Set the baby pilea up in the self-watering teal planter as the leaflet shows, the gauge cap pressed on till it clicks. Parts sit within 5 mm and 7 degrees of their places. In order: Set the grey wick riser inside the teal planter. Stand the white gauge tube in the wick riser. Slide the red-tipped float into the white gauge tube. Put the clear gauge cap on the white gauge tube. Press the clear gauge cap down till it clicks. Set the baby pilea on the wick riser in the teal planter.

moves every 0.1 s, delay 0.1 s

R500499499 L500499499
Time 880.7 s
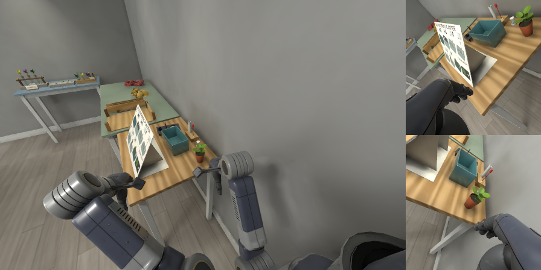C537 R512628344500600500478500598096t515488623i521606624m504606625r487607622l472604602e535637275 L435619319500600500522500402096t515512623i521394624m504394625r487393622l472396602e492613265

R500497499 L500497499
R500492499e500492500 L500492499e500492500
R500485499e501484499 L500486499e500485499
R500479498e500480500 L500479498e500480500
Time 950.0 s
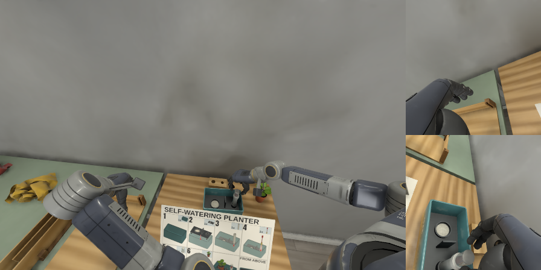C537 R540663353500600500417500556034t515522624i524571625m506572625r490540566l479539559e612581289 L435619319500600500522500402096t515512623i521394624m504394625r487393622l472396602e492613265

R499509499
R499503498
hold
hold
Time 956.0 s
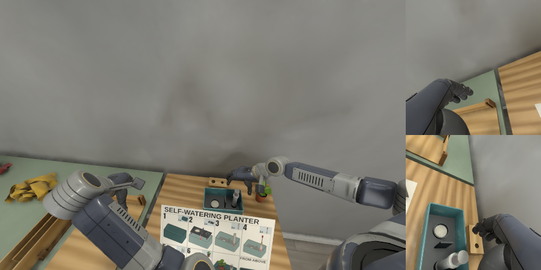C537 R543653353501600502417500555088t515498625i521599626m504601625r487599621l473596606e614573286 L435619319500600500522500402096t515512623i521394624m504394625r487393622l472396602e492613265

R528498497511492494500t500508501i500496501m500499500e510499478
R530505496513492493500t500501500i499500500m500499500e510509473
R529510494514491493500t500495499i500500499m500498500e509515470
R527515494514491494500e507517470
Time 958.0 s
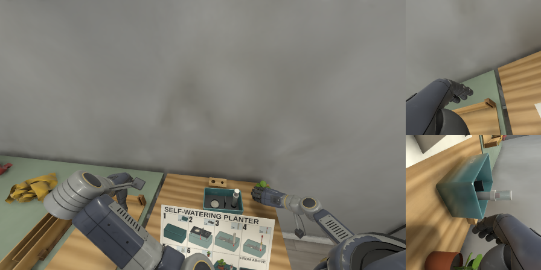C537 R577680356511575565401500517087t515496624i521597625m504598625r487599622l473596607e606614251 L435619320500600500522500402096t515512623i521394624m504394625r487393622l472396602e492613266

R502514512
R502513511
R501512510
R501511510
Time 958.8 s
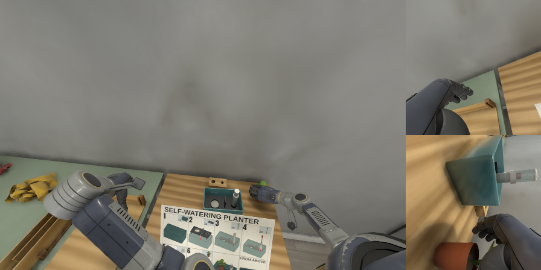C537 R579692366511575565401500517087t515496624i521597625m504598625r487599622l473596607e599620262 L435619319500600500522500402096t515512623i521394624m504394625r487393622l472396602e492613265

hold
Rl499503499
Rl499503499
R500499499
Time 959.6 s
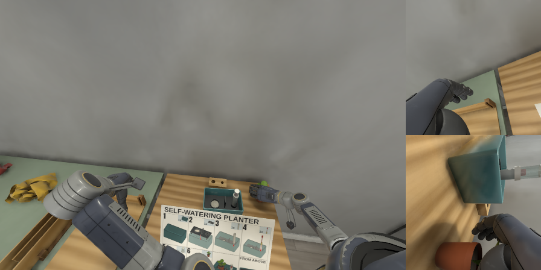C537 R579693367511575565401500517072t516505625i521592626m504592625r487601622l472601604e599620262 L435619319500600500522500402096t515512623i521394624m504394625r487393622l472396602e492613265

Rt502509500i500493501m500493500r500503500
Rt502508500i500493501m500494500r500503500
Rt501506499i500493500m500494500r500503500
Rt500503499i500496500m500494500
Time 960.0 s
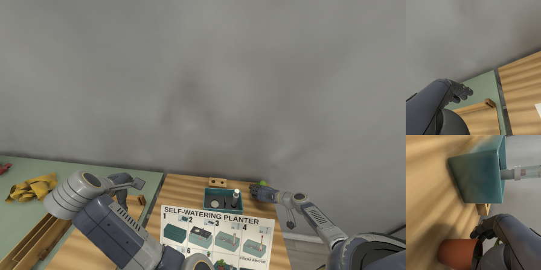C537 R579693367511575565401500517054t518514625i521583627m504584626r487605622l472604602e599620262 L435619319500600500522500402096t515512623i521394624m504394625r487393622l472396602e492613265

Rm500494500
Ri500498500m500494500
Rm500494499
Rt500502500m500493499
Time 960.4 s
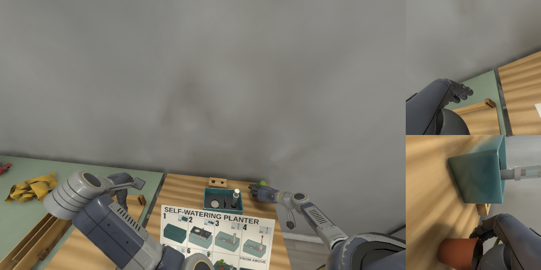C537 R579693367511575565401500517051t518514625i521580627m504579626r487607622l472604602e599620262 L435619319500600500522500402096t515512623i521394624m504394625r487393622l472396602e492613265

hold
R499497499
R499489499e508493500
R496480499500499500500
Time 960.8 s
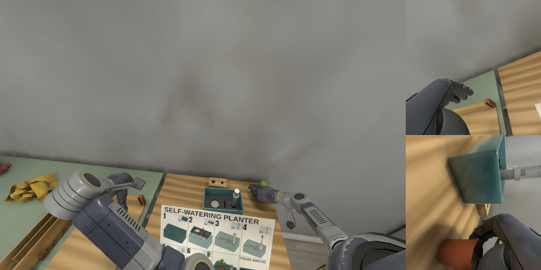C537 R579692367511575565401500517051t519512625i521579627m504577626r487607622l472604602e600619262 L435619319500600500522500402096t515512623i521394624m504394625r487393622l472396602e492613265

R486473502499495500500
R476468505499491499500
R468465507498488499500e513478520
R462463507498485499500e512475527
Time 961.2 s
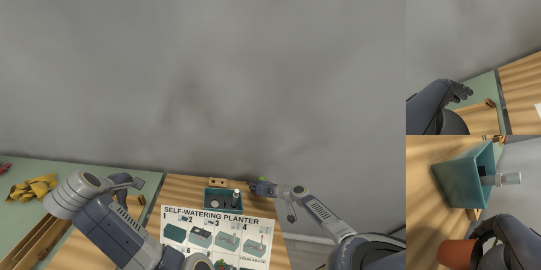C537 R572679369506576565400501507051t519512625i521579627m504577626r487607622l472604602e606611267 L435619319500600500522500402096t515512623i521394624m504394625r487393622l472396602e492613266

R459464507498484499500e507477530
R458466505498484499500e503479530
R456470500498485499500e499482529
R453475495498485499500e496485527
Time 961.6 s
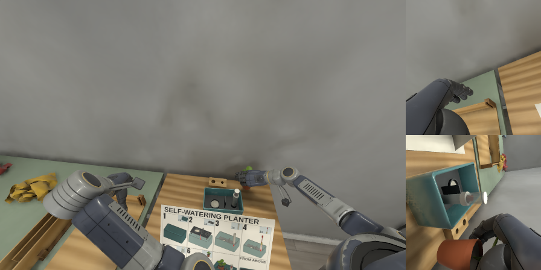C537 R553664372492578562401503483051t519512625i521579627m504577626r487607622l472604602e608601279 L435619319500600500522500402096t515512623i521394624m504394625r487393622l472396602e492613265

R451483488499484499500e494489525
R451491482499484499500e492494522
R453499476498484498500e490498519
R455506472498485498500e488501517
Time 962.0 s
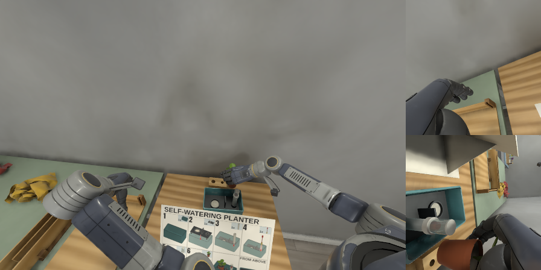C537 R532659366479580556408504460051t519512625i521579627m504577626r487607622l472604602e605597289 L435619319500600500522500402096t515512623i521394624m504394625r487393622l472396602e492613265

R459508473499486499500e488503515
R465509476499488499500
R478512484499492499500
R490512493
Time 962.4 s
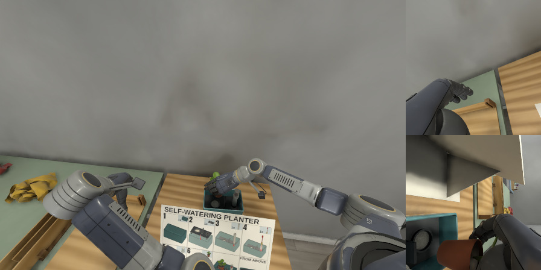C537 R515663355471582549418505442051t519512625i521579627m504577626r487607622l472604602e600599294 L435619319500600500522500402096t515512623i521394624m504394625r487393622l472396602e492613265

R497508497500499500500
hold
hold
hold
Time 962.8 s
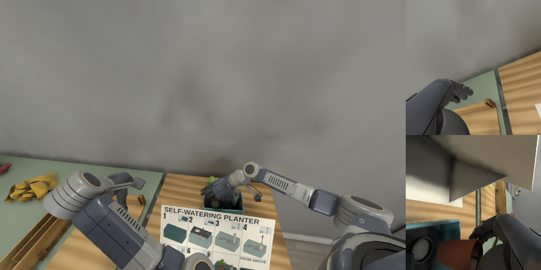C537 R514666354470582548420505441051t519512625i521579627m504577626r487607622l472604602e599601294 L435619319500600500522500402096t515512623i521394624m504394625r487393622l472396602e492613265

R500509500500500499500
R500519501499500498500
R501523501499500497500e491506506
R501522501499500497500e491504506
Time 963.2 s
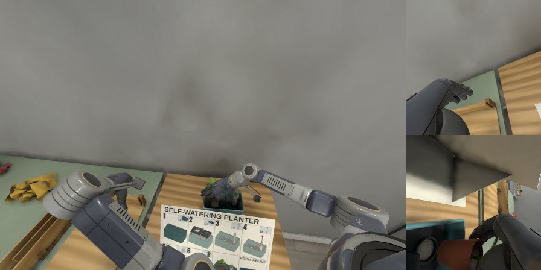C537 R514672354471583547420506441051t519512625i521579627m504577626r487607622l472604602e597603295 L435619319500600500522500402096t515512623i521394624m504394625r487393622l472396602e492613265

R501518500
R500514498
R500509498
R499504499
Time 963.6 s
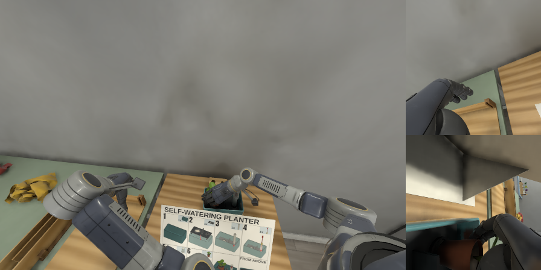C537 R514680355473584547420507441051t519512625i521579627m504577626r487607622l472604602e594607295 L435619319500600500522500402096t515512623i521394624m504394625r487393622l472396602e492613265

R498501500
R498500500
R498500499501500501500
R499500499502500503500
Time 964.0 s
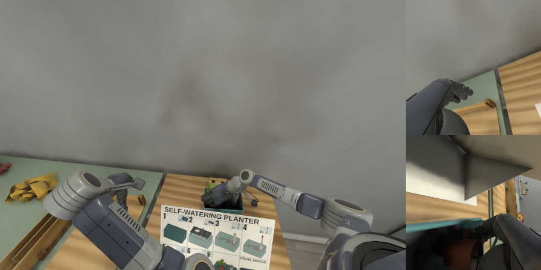C537 R514681355473584547420507441051t519512625i521579627m504577626r487607622l472604602e594607295 L435619319500600500522500402096t515512623i521394624m504394625r487393622l472396602e492613265

R501500498503500505500
R503501497503500505500
R504503497502500505500
R503505496502500504500
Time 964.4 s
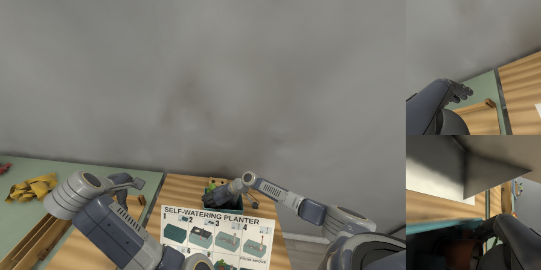C537 R515682355467580550419504441051t519512625i521579627m504577626r487607622l472604602e594612290 L435619319500600500522500402096t515512623i521394624m504394625r487393622l472396602e492613265

R501504497
hold
hold
Rt498494500i500503499m500505500
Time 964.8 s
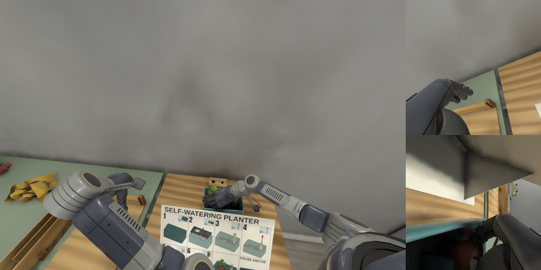C537 R515683354465579551419502441051t519512625i521579627m504576626r487607622l472604602e594613288 L435619319500600500522500402096t515512623i521394624m504394625r487393622l472396602e492613265

Rt498490500
Rt498490499i500503499m500506500
Rt499497500i500504499m500505500
Rt500503500m500502500
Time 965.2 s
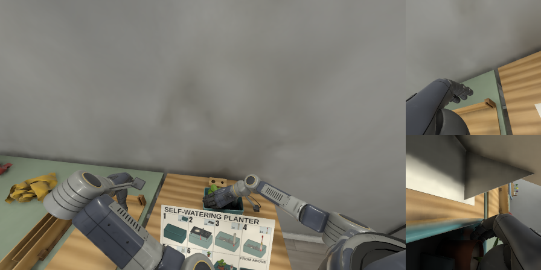C537 R515684354465579551419502441066t517503624i521583625m503583626r487607622l472604602e594613288 L435619319500600500522500402096t515512623i521394624m504394625r487393622l472396602e492613265

Rr501500499
Ri500501500
Rt500502500
hold
R500499499r500500501
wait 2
R502493494r499500500
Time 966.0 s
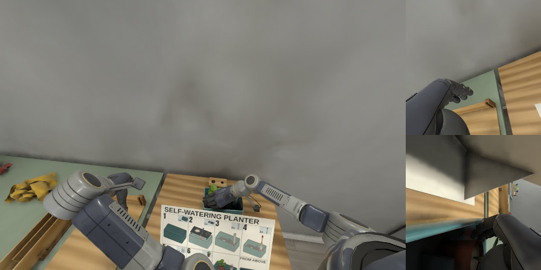C537 R515683354465579551419502441062t517507625i521586625m503584626r488607622l472604602e594613288 L435619319500600500522500402096t515512623i521394624m504394625r487393622l472396602e492613265

R506486490r499499500e512492494
R508481488t500499500r499500500e516489492
R508479486t499498500e516489490
R508479485t499497500m500501500e515489489
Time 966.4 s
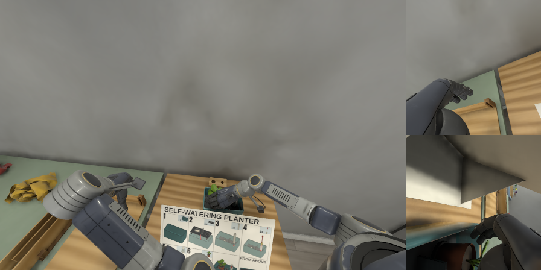C537 R519676349465579551419502441063t517506625i521586625m503583626r487607622l472604602e601609284 L435619319500600500522500402096t515512623i521394624m504394625r487393622l472396602e492613265

R508479485r501500500e514489489
R508478487e514488490
R507476487e513487491
R506470488e513485491
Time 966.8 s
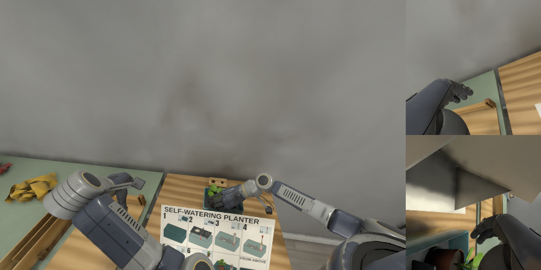C537 R523666344465579551419503441065t516504625i521586625m503584626r488607622l472604602e607603279 L435619319500600500522500402096t515512623i521394624m504394625r487393622l472396602e492613266

R506464489e514481492
R506462490e513480494
R504464491e511481495
R503473493e507486496
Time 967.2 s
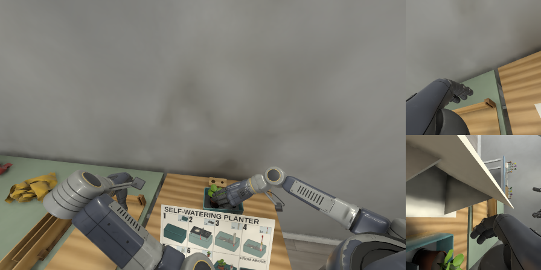C537 R525650340465579551419503441066t516504625i521586625m503584626r488607622l472604602e613595276 L435619319500600500522500402096t515512623i521394624m504394625r487393622l472396602e492613266

R502483496e504492498
R500492498e502497499
R499497499
hold
